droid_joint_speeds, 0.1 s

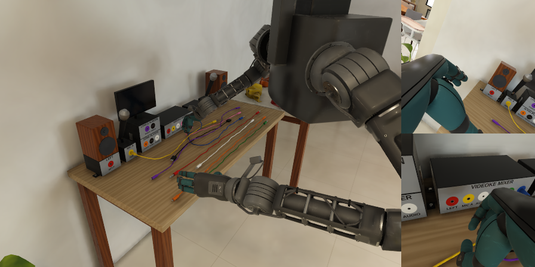R joints -48 53 10 112 -2 -52 130, 338 -544 68, 43 11 -90, 18 -98 -3, 9, tips 17 30 106, 18 64 108, 6 43 74, -10 40 66. L joints -30 51 -15 134 61 -11 35, 348 100 247, 9 -89 -44, -99 -2 -15, 96, tips 15 12 123, 21 -106 124, 4 -106 125, -13 -107 122. Torso joints 492. Base. Camera 447 744 726, -14 -88 -46, -99 16 -1

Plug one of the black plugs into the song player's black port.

[-0.08, 0.35, -0.19, -0.04, -0.21, 0.80, -0.27, 0.91, 0.000, 0.000, 0.000, 0.000, 0.000, 0.000, 0.000, 0.000, 0.000, 0.000, 0.000, 0.000, -0.02, -0.01, 0.03, 0.02, -0.01, -0.03, 0.01, 0.00, 0.000, 0.000, 0.000, 0.000, 0.000, 0.000, 0.000, 0.000, 0.000, 0.000, 0.000, 0.000, -0.008, 0.000, 0.000, 0.00]
